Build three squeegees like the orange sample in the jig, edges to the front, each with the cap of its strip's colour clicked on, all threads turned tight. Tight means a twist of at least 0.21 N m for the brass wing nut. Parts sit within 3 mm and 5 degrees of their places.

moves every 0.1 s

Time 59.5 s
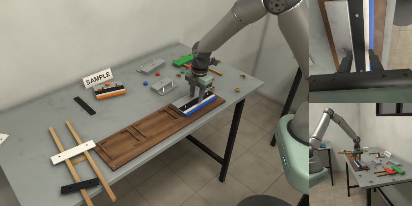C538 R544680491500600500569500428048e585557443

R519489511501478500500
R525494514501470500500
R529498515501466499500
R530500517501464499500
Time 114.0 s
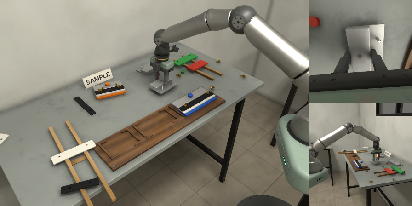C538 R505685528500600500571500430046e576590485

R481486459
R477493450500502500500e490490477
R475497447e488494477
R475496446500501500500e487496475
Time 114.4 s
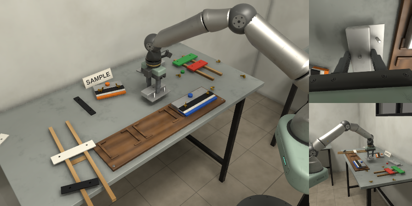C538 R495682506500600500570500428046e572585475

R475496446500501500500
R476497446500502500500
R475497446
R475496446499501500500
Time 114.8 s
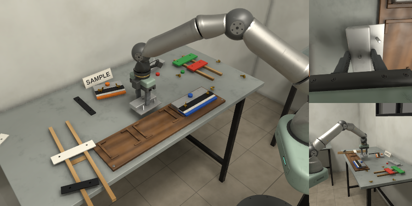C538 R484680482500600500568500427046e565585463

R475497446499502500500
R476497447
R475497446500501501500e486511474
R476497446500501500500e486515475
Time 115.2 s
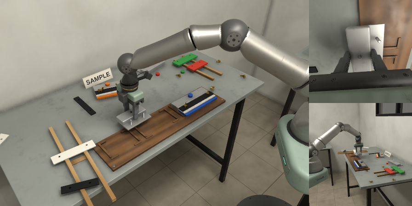C538 R473679458500600500566500425046e559589451

R476496448500501500500
R477498450500502500500
R481502459
R486507469
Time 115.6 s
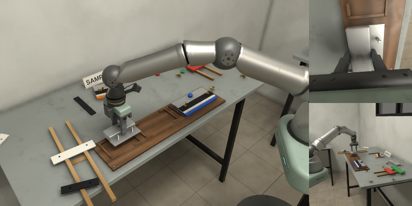C538 R464679438500600500565500424046e552599439

R492510483
R496510494
R499505499
hold
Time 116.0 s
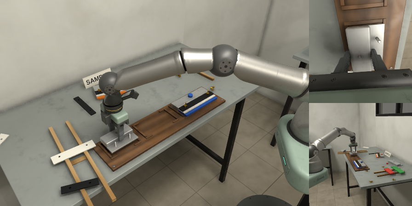C538 R462683435500600500565500424046e550604436

hold
hold
R500502500501501499500
R501504500502501498500
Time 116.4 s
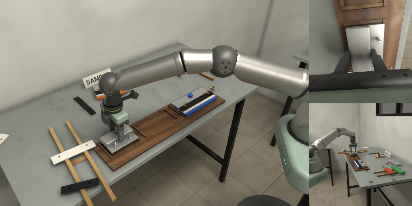C538 R462683434501600501564500423046e550604436

R502505500502500498500
R501503500
R500503500501500499500
R500504500
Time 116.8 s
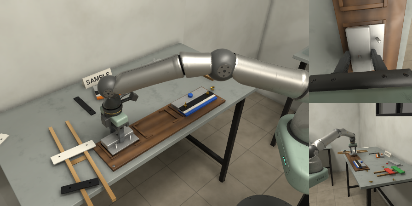C538 R463685435503600503564500424046e549607435

R499503499
R498501498499500501500
R498501498498500502500
R499502500497500503500
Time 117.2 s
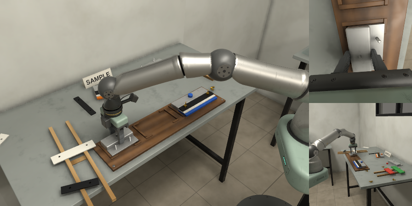C538 R462686434501600501564500424046e549607435

R499501501
R498501502
R498501501500500501500
R499503501
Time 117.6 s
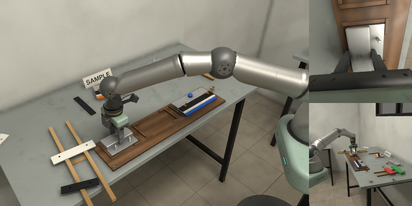C538 R462687435500600500564500424046e550606436

R500504500
R500504500
hold
hold
R500502500500500500510
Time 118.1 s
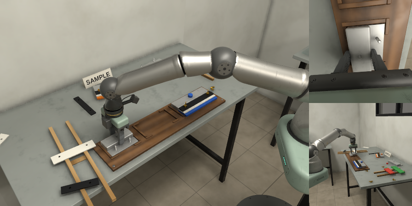C538 R462688435500600500564500424046e550606436

hold
hold
hold
R500496500
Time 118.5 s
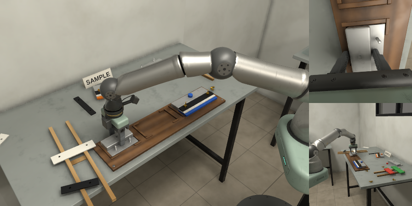C538 R462688435500600500564500424056e550606436

R500489500
R503478505500500500512
R508468512
R517469525
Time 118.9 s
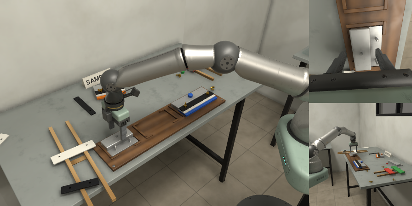C538 R464679437500600500564500423068e552599438

R526479539e521462525
R532490549e523464530
R534497552500499500500
R535500552
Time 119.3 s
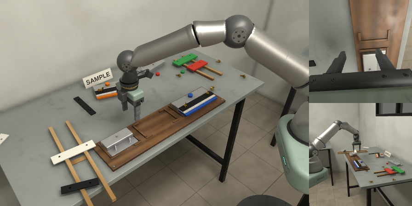C538 R477673457499600500565500424068e562583449

R535500553
R535500553
R535500553
R535500553500499499500e521489527
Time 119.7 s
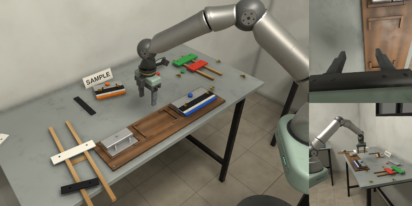C538 R493674480499600500565500424068e572575460

R535500553e521492527
R535501553e520494524
R534500553e519495523
R534500553e518497523
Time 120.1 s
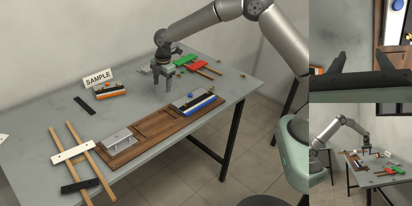C538 R508674504500600500566500425068e581572471

R535500553e518499523
R535500552500499500500e518501523
R535500552e518503523
R535501553e517505524
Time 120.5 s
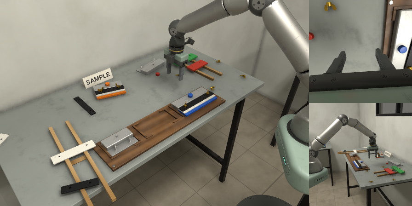C538 R524674528500600499567500425068e589572481

R535501553e516507524
R534500553e516510524
R534500553e516512524
R535501553501499500500e515514525
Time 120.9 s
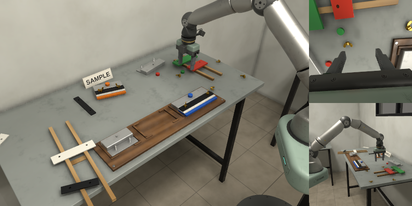C538 R539674551500600499567500425068e596576492

R534501552e515517524
R531500547e513519523
R527500540500500499500
R520500530
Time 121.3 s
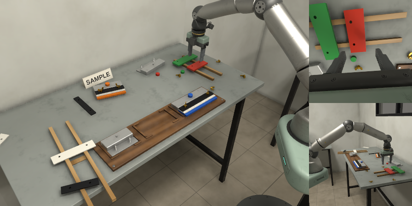C538 R553674572500600500567500426068e602584502

R512501519
R507500510
hold
hold
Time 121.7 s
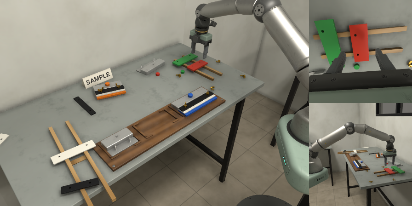C538 R557674578500600500567500426068e604587505

hold
hold
R500505500
R499511500
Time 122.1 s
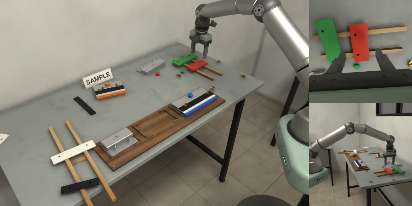C538 R557675578500600500567500426068e603588505

R499517500
R499521500
R500523500
R500522500
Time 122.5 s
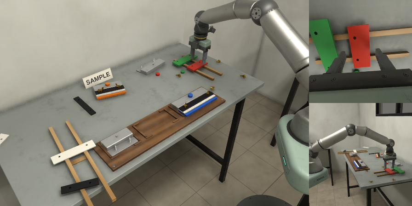C538 R557682578500600500567500426068e602591507

R500516500
R499511500
hold
R500501500
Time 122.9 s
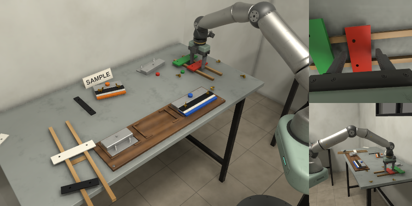C538 R557689577500600500567500426068e601594508

R501499501500499500460
R500500501500499500460
R500500500500500500460
R500500499500500500490
R500500500500500500490
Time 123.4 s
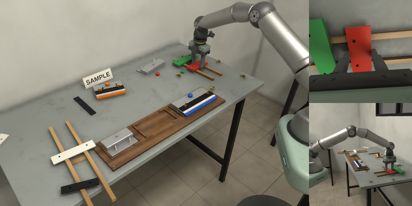C538 R557689578500600500568500427049e602594508

R500500500500500500490
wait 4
R500494500
R498487497
R492482486
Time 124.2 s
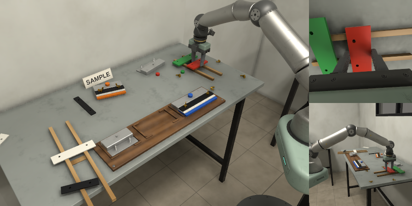C538 R556685576500600500568500427049e602592507

R485482474500501500500
R478487461e495474480
R473494452
R471497448
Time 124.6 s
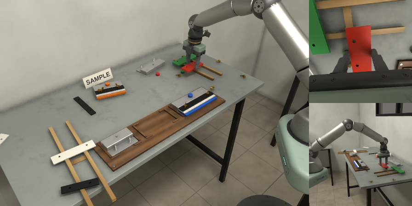C538 R546680558500600500567500426049e599581498

R470497447
R471497448
R471497448
R470497448500501500500e488488477
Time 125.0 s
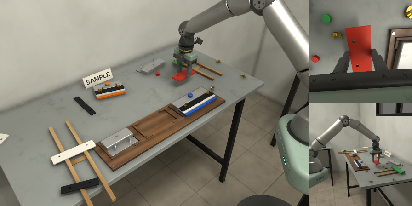C538 R532679535500600500567500426049e592574486

R470497448
R471497448
R471497448499500500500
R471497448
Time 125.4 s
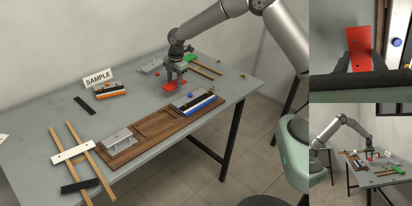C538 R519678512500600500567500425049e586570476

R471497449
R470497448500501501500e486499478
R470497448e486501478
R470497448e485503477
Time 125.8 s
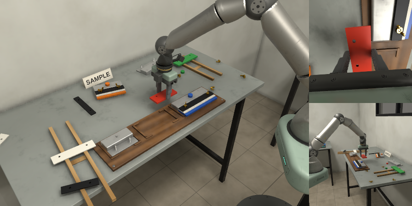C538 R506677488500600500566500425049e580569465

R470497448e484505477
R471497448e483506477
R471497448e483508476
R471497448500501500500e483510476
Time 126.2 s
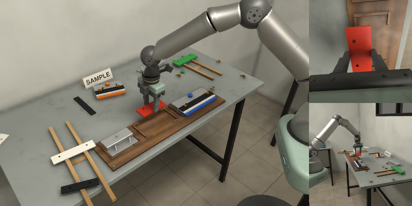C538 R494676468500600500566500425049e572572454

R471497448
R471498448
R470498448
R471497449
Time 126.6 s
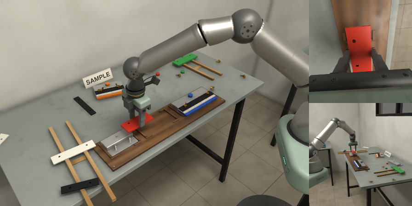C538 R480674442500600500565500424049e564579443

R473498452
R478503460
R483507470
R490510483499501500500
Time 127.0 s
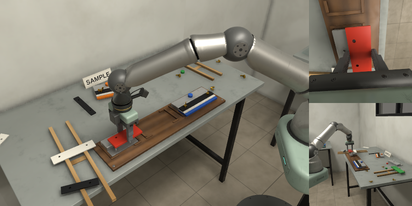C538 R471675427500600500565500424049e557588433

R496511494
R499507500
R500501500
hold
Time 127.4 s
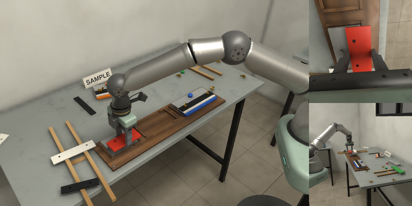C538 R470678425500600500564500424049e556591432

hold
R500505500501500500500
R501509500
R501510500
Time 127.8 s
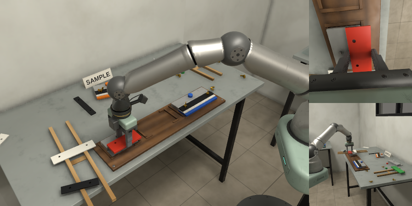C538 R470681425500600500564500424049e555592432

R500508501
R500507500
R500507500e498504503
Re498503504
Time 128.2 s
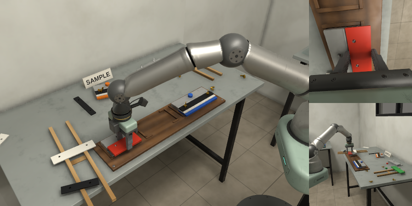C538 R470684425500600500564500424049e555593432

hold
hold
hold
R500500500500500500510
hold
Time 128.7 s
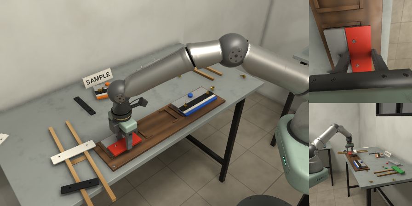C538 R470684425500600500564500424049e555593433

hold
hold
R500499500
R500494501
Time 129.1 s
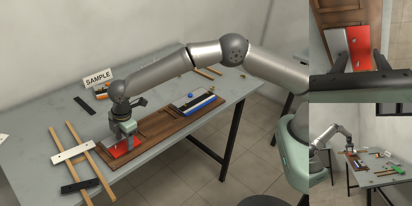C538 R470684425500600500564500424059e555593433

R501488504500499499500
R505486517501497499500
R508489532501496499500
R511494546502494498500
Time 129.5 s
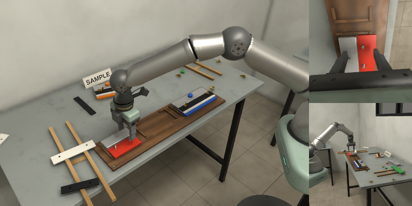C538 R473678435502600502568500427059e557589436

R513500555502492497479
R513502559502492498500
R514502559503492498500
R514502558503491498500e507498528
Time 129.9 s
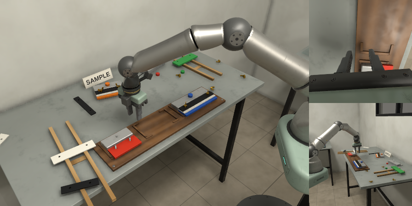C538 R478679458504600505576500435038e560587447

R514502558502491498500
R514502560503492498500
R513502558503492498500
R513502558503492498500
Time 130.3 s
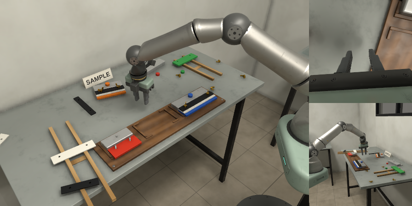C538 R485680487506599510585500447038e562588459

R514502559503492498500
R514502558503492498500
R514501558503492499500e508508527
R513502559503492499500e508512528
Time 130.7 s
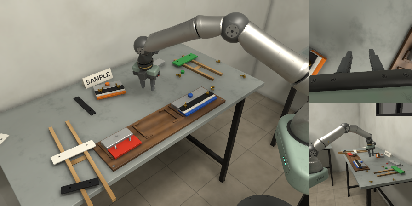C538 R491681510507599515590500457038e565591470

R513502559503492499500
R513502558503492499500
R513501558503492499500
R513502557504492499500
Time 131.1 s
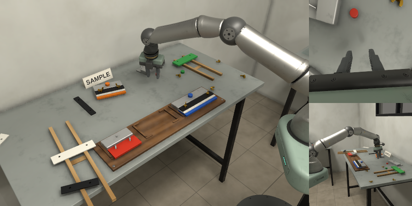C538 R497682540507598520595500470038e568599481

R512502554504492499500
R510501546503493500500
R508501537502495500500
R505501525501497500500
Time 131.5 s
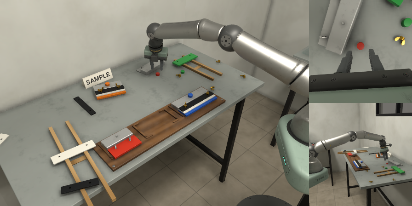C538 R502682558505597524598500479038e570609490

R503501514501498500500
R501500506
hold
hold
hold
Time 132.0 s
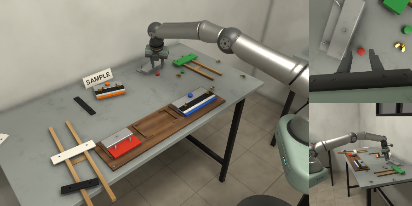C538 R502682561505597525598500480038e570612491

R500505500
R500511499
R500517499
R500520499
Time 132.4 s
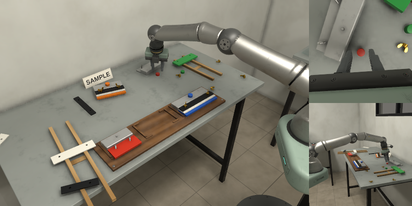C538 R502687561505597525598500480038e570614491

R500518499
R499511500
R500505500
hold
